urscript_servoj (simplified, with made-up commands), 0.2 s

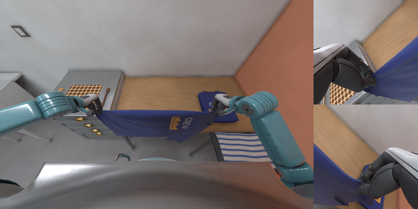R joints -1 38 -3 133 27 -87 27, 374 -297 1206, 0 0 -100, 100 0 0, 0, tips 11 32 125, 21 45 124, 4 49 126. L joints 30 74 -52 133 33 -65 64, 374 300 1205, 0 0 -100, -100 0 0, 0, tips 18 -35 125, 21 -51 126, 5 -50 125. Torso joints 621. Base. Head 0 55. Camera 84 0 1667, 57 0 -82, 0 -100 0
right: servoj([-0.0244, 0.6694, -0.0595, 2.3179, 0.4646, -1.5102, 0.4718])
right: rq_move(254)
right: set_thumb([0.011, 0.032, 0.125])
right: set_index([0.021, 0.045, 0.124])
right: set_middle([0.004, 0.049, 0.126])
left: servoj([0.5188, 1.2966, -0.9078, 2.3155, 0.5679, -1.1267, 1.1144])
left: rq_move(255)
left: set_thumb([0.018, -0.035, 0.125])
left: set_index([0.021, -0.051, 0.126])
left: set_middle([0.005, -0.050, 0.125])
set_torso([0.621])
set_base([0.000, 0.000, 0.0000])
set_head([0.0014, 0.9587])

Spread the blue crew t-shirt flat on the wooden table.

right: servoj([-0.0175, 0.6751, -0.0549, 2.3263, 0.4742, -1.5218, 0.4754])
right: rq_move(255)
right: set_thumb([0.020, 0.073, 0.105])
right: set_index([0.017, 0.023, 0.111])
right: set_middle([0.005, 0.035, 0.118])
left: servoj([0.5029, 1.2982, -0.8757, 2.3241, 0.5798, -1.1368, 1.1040])
left: set_thumb([0.020, -0.074, 0.104])
left: set_index([0.019, -0.025, 0.112])
left: set_middle([0.005, -0.038, 0.118])
set_torso([0.597])
